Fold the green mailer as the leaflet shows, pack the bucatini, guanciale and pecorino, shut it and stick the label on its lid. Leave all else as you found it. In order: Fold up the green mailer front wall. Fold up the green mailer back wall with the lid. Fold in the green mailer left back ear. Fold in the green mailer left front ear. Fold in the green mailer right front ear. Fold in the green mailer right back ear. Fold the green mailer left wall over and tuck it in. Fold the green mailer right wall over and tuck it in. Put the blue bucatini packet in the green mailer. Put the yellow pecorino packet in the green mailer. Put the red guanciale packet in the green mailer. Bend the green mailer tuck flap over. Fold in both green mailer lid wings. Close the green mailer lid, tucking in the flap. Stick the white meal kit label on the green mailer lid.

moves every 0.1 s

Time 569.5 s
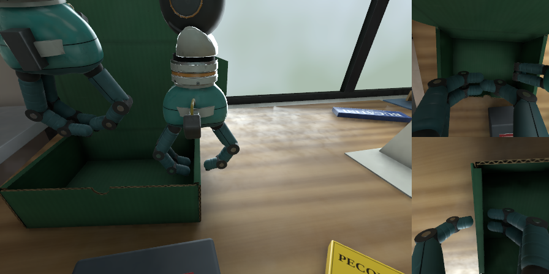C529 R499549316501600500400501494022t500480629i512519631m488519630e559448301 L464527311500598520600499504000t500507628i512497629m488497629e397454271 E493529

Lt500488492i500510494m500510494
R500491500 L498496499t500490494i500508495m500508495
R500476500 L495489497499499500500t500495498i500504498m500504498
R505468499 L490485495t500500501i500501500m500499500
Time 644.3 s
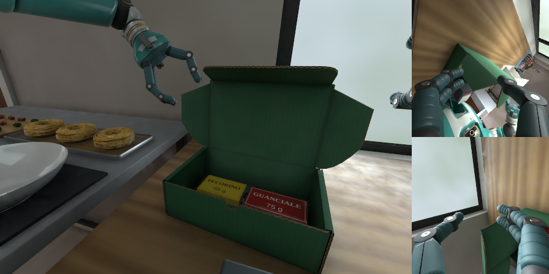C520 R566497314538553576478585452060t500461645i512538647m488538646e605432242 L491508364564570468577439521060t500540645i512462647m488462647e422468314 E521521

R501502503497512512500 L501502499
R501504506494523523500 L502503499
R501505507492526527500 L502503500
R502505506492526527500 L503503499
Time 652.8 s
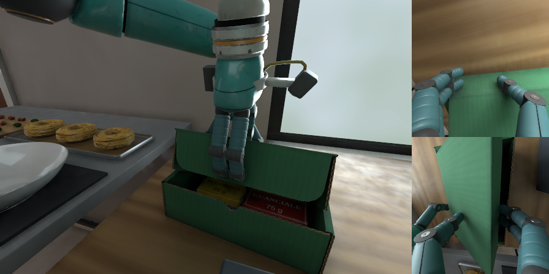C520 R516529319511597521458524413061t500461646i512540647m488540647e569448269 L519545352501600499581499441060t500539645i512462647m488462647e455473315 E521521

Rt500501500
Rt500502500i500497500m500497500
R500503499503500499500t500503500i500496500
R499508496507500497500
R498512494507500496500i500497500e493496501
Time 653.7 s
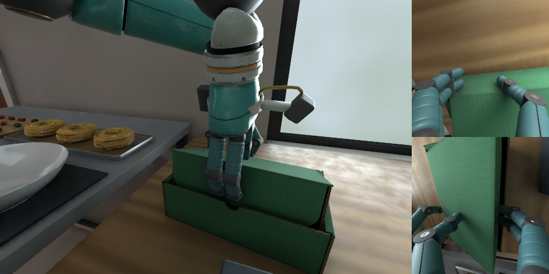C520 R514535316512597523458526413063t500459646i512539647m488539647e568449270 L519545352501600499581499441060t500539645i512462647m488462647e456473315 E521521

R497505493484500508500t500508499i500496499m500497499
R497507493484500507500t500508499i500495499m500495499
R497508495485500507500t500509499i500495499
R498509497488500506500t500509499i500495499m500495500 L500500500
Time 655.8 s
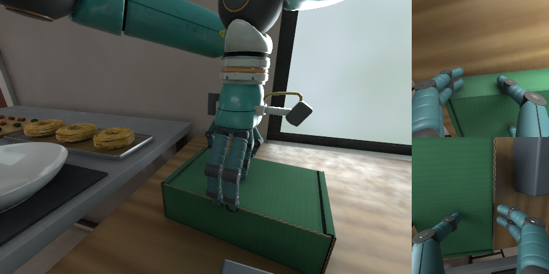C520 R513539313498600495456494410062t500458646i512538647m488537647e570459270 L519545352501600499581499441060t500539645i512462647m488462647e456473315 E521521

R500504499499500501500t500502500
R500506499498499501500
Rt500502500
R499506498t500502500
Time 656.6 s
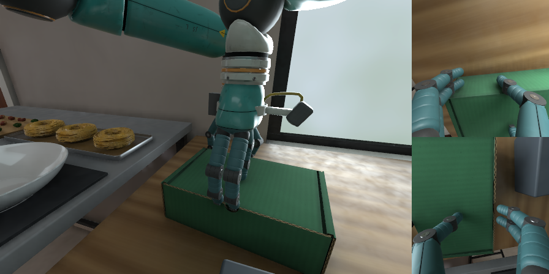C520 R514539313498600494456494410057t500461646i512536647m488536647e571460270 L519545352501600499581499441056t500537646i512463647m488464647e456472315 E521521

R511475492498505500500t500512500i500488500m500488500 L498476506t500495500i500505500m500505500
R526474486499513500500t500512500i500489500m500489500e529478488 L495472505t500495500i500505500m500506500
R539485478499521500500t500505499i500496499m500496499e541480481 L490475502t500495500i500505500m500506500
R546491475500524499500t500513496i500490497m500490497e546483476 L485477499t500495500i500505500m500506500
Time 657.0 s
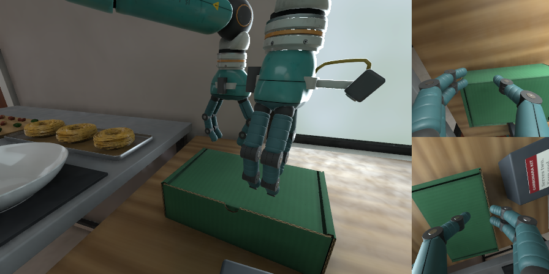C520 R526530305497600495436494423033t500474645i512525646m488524646e583452265 L516533354501600499581499441045t500531646i512469647m488470647e453467316 E521521

R547490475500523499500t500504499i500497499m500497499e544484473 L482477496500499500500t500495500i500505500m500506500
R546491474499523499500t500509498i500493499m500493499e542486470 L477485488499496500500t500495500i500505500m500506500
R546490475500524499500t500497501i500502501m500503501e538486468 L476490481499495500500t500495500i500505500m500506500
R546491475500524498500t500497501i500502501m500503501e536487465 L475493478500495501500t500495500i500505500m500506500
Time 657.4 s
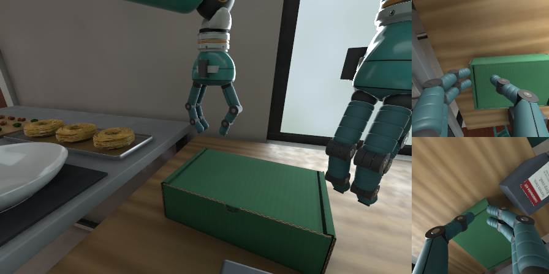C520 R547525294497600497413496451023t500480644i512520645m488520646e602445252 L506526348501600499584499446033t500526646i512475647m488477647e440461317 E521521

R546491474499523498500t500495502e533489463 L475493478500495501500t500495500i500505500m500506500
R546491475499523499500i500502501e530490460 L474493478499495500500t500495500i500505500m500506500
R547491475500524499500e528491457 L474494478499495500500t500495500i500505500m500506500
R547491475500524498500e525493456 L474494478499495500500t500495500i500505500m500506499
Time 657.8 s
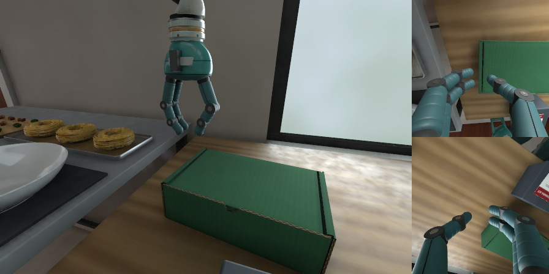C520 R568521283498600498401497485030t500476646i512523647m488523646e616440233 L494523338501600499588499452021t500520646i512480647m488483647e425457315 E521521

R546491475500523498500e522493454 L475495477499495500500t500495500i500505500m500506499
R546490475500523498500 L475493478500495500500t500495500i500505500m500506500
R546491474499523499500 L474494477500495501500t500495500i500505500m500505500
R546492474499523499500 L474494477499495501500t500495500i500505500m500505500
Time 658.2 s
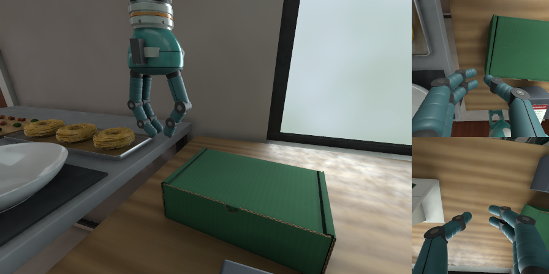C520 R588517272499600499402499521030t500476646i512523647m488523646e624438212 L483521328500600500591500459009t500514646i512486647m488490647e412454310 E521521

R542492477500521498500 L477494480499496500500t500495500i500505500m500506500
R524495487500513499500 L487497488t500495500i500505500m500505500
R507499497 Lt500495500i500505500m500504500
L500501501499499501500t500495500i500505500
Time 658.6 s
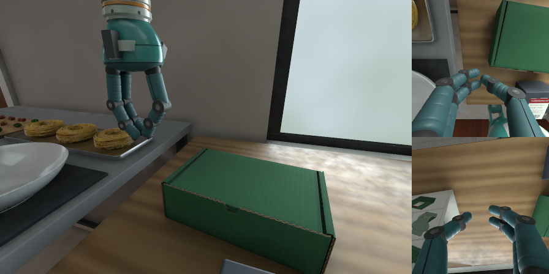C520 R597515267500600499407500536030t500476646i512523647m488523646e627439200 L478520324501600499593499462000t500508646i512491647m488495647e405453307 E521521

Li500505500
L500500500500500500500t500497499i500503499m500504499
Lt500489495i500509496m500510496
L500500500t500482490i500513493m500515493 B497504495
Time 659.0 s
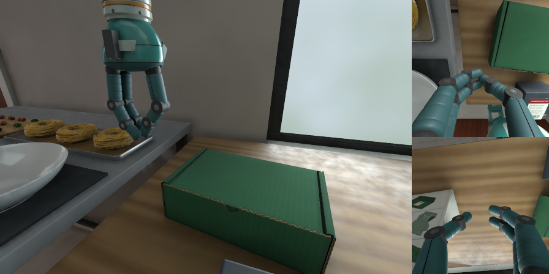C520 R597515267500600499407500536030t500476646i512523647m488523646e627439201 L478519324500600499593499463000t500504645i512496646m488497646e405453307 E521521

R500500500 Lt500482489i500514493m500515492 B492509488
Lt500491495i500506497m500508496 B488516481
Lt500496498i500502499m500504498 B484521474
Lt500501501i500499501m500499500 B480526468
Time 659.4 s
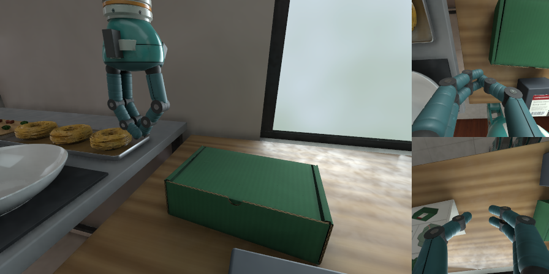C520 R597515267500600499407500536030t500476646i512523647m488523646e628439203 L478519324500600499593499463000t500503644i512496645m488498646e406452307 E521521

Lt500501500i500499501 B477530463
B475534459
B474535457
B473536456
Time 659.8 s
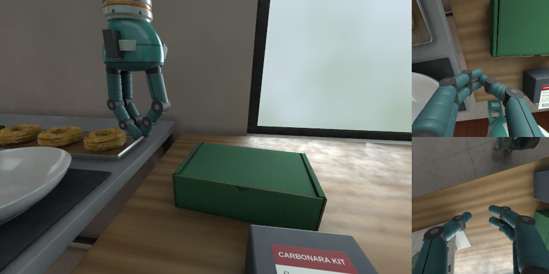C520 R597515267500600499407500536030t500476646i512523647m488523646e629439204 L478519324500600499593499463000t500505644i512496646m488496646e406453307 E521521

B474535457
B475534459
B477531462
B480527467
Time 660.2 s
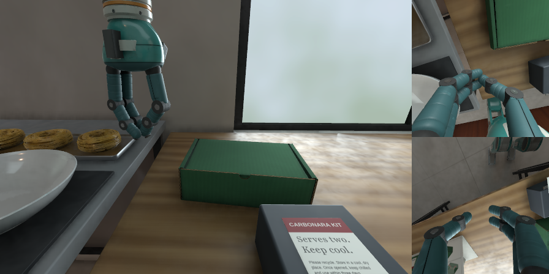C520 R597515267500600499407500536030t500476646i512523647m488523646e629439203 L478519324500600499593499463000t500505644i512496646m488496646e406453307 E521521

B483522473
Lt500499500m500501500 B487517479
B492511486
B496505494
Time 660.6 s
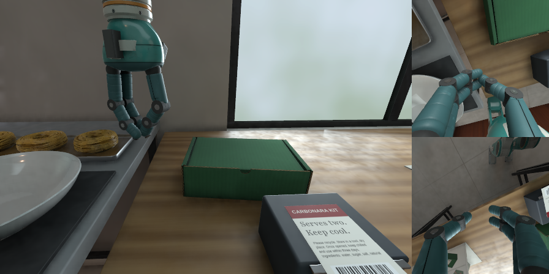C520 R597515267500600499407500536030t500476646i512523647m488523646e627439201 L478519324500600499593499463000t500505645i512496646m488496647e406453307 E521521

Lm500502499
hold
hold
hold
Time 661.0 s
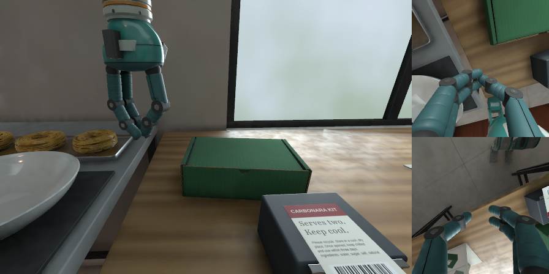C520 R597515267500600499407500536030t500476646i512523647m488523646e627439200 L478519324500600499593499463000t500505645i512496646m488497646e405453307 E521521

hold
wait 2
E495501
E476505
E445513
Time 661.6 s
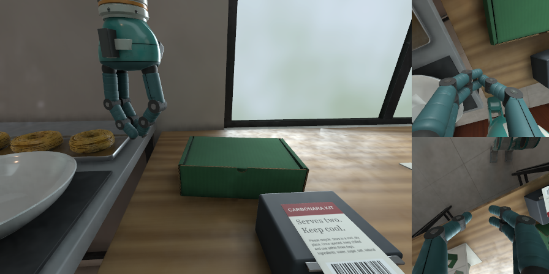C521 R596515269500600499406500533030t500476646i512523647m488523646e627439204 L475519323500600499594499465000t500505645i512496646m488497646e403452304 E520521

E412520
E385527
E370530
E370530
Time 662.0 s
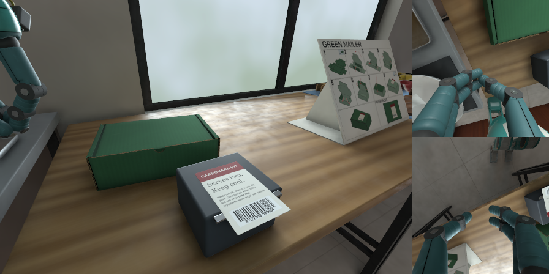C527 R570513307500600499401500490030t500476646i512523647m488523646e626437261 L438517303501600499600499509000t500505645i512496646m488497646e381450255 E494527

E385527
E413520
E448512
hold
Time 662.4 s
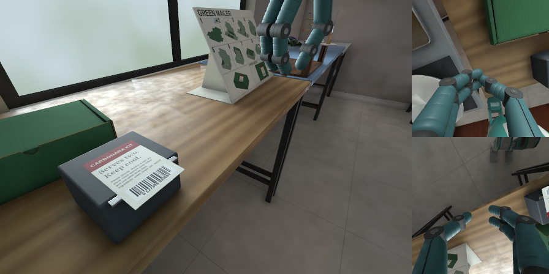C532 R532511329501600499414500450030t500476646i512523647m488523646e603435311 L413515271501600499587499549000t500505645i512496646m488497646e381448204 E470533

hold
hold
hold
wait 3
R499500499
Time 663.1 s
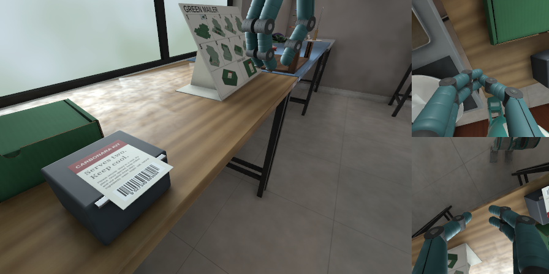C533 R529511330501600499415500447030t500476646i512523647m488523646e600435314 L412515269501600500586499552000t500505645i512496646m488497646e382448200 E468533

R498502498499499500500
R496503497498498501500
R493505495498497502500e498505503
R491507493497497502500e497509505
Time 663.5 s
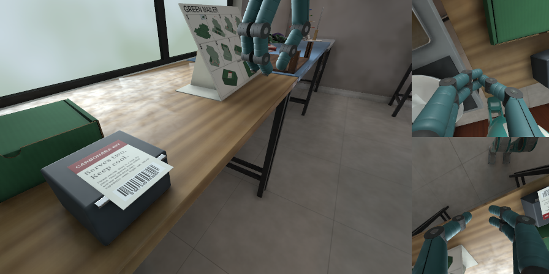C533 R527513328499600497417497444030t500476646i512523647m488523646e599436315 L412515269501600500586499552000t500505645i512496646m488497646e382448200 E468533

R490508490496496502500e495510506
R488509489495495503500e494513507
R486511486494494504500e494513507
R484512484493494505500e495515507
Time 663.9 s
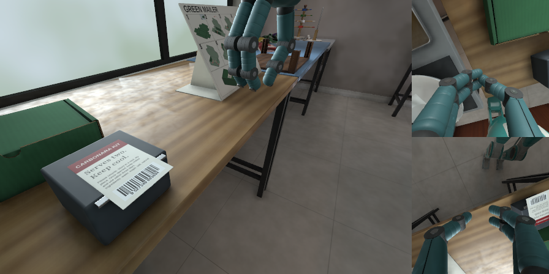C533 R521517322495599488422489438030t500476646i512523647m488523646e597441318 L412515269501600499586499552000t500505645i512496646m488497646e382448200 E468533

R483511482493494506500e495519507
R482513480492494506500e495523508 Lt500499499
R482513478491494507500e495526507
R481511477490495508500e498528505
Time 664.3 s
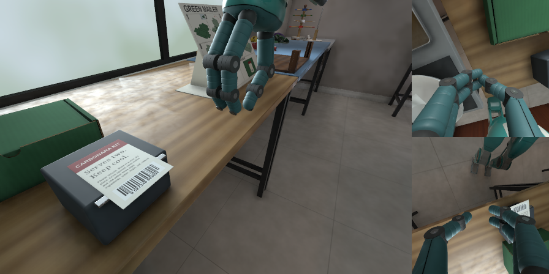C533 R513522312487596474430473434030t500476646i512523647m488523646e594451321 L412515269501600500586499552000t500505644i512496646m488497646e382448200 E468533

R481510476489495510500e500530503
R481509475489496511500e500532502
R482508476488497511500e501535500
R483505477488498512500e503536498
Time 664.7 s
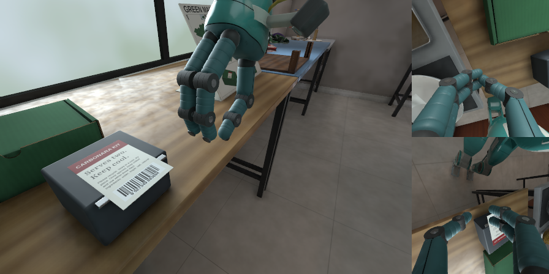C533 R504526301474586457440451437030t500476646i512523647m488523646e594465322 L412515269501600500586499552000t500505644i512496646m488497646e382449200 E468533

R484502479488499513500e506536495
R486501480488500513500e507538492
R487498485489502514500e510537488
R490498488488504513500e511537485
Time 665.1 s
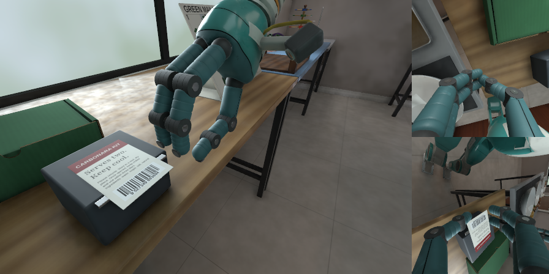C533 R498525293457570444451429449030t500476646i512523647m488523646e597481319 L412515269501600500586499552000t500505644i512496646m488497646e382448200 E468533

R492496492489505513500e513535483
R494495495490507513500e514533480
R497496499491508512500e515532478
R500495503492508512500e516529476
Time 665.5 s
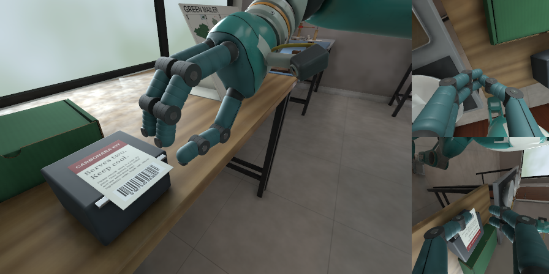C533 R495523292439552440462414465030t500476646i512523647m488523646e603496310 L412515269501600500586499552000t500505644i512496646m488497646e382448200 E468533

R503496505492509511500e516526475
R505496508493510510500e516522475
R507497510494510509500e515520475
R508498511495509508500e514517475
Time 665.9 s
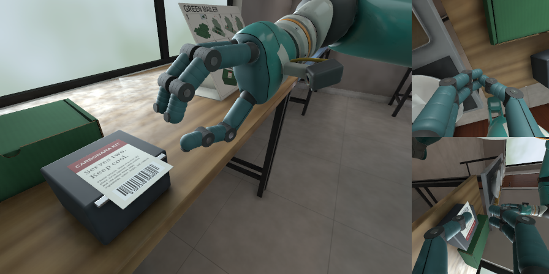C533 R497520296424536446471407479030t500476646i512523647m488523646e610506299 L412515269501600500586499552000t500505644i512496646m488497646e382448200 E468533

R510499511496509506500e512514476
R510500510497509505500e512512478
R510501509497508504500e511509480
R509500509498507504500e509507483
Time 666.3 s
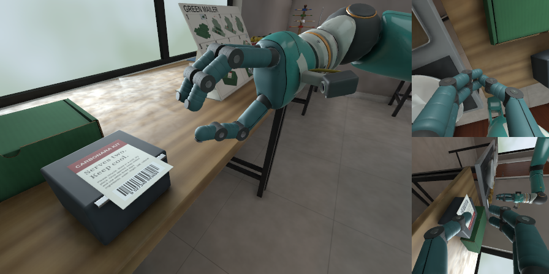C533 R502520300415527455476404487030t500476646i512523647m488523646e615511289 L412515269501600500586499552000t500505644i512496646m488497646e382449200 E468533

R508499508499506503500e507505486
R507502506498504502500
R504500504499503502500
R502500502
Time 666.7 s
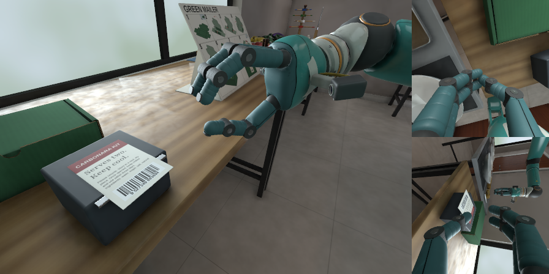C533 R504520303411524460479403490030t500476646i512523647m488523646e617513284 L412515269501600500586499552000t500505644i512496646m488497646e382448200 E468533

R501500500
hold
hold
R497516499
R494531498
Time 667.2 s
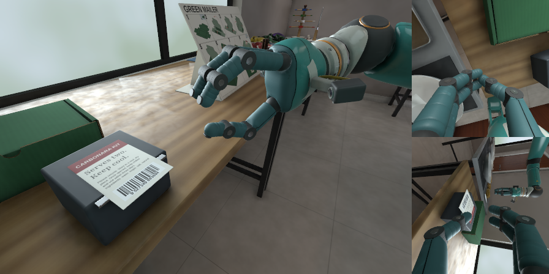C533 R504523303411524460479403490030t500476646i512523647m488523646e617514283 L412515269501600500586499552000t500505644i512496646m488497646e382448200 E468533

R490532495
R488525494500500499500
R492515496
hold
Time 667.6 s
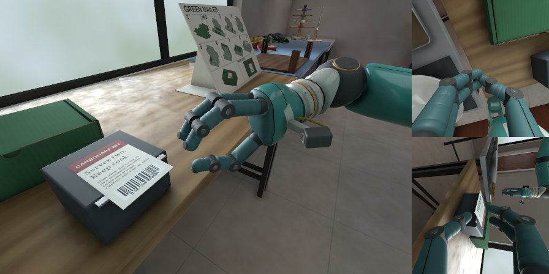C533 R500534300412524460478403491030t500476646i512523647m488523646e613520281 L412515269501600499586499552000t500505644i512496646m488497646e382448200 E468533

hold
hold
R491503495
R481506491500501500500
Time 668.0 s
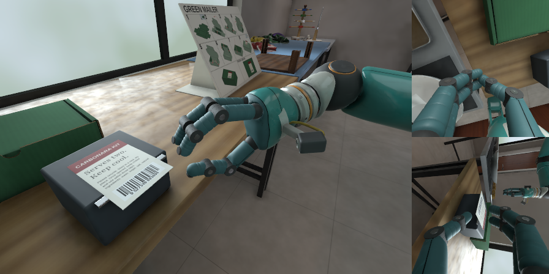C533 R497535299412524460478403490030t500476646i512523647m488523646e612521281 L412515269501600500586499552000t500505644i512496646m488497646e382448200 E468533

R479506490
R480505490
R481505491
R484505493e490504505
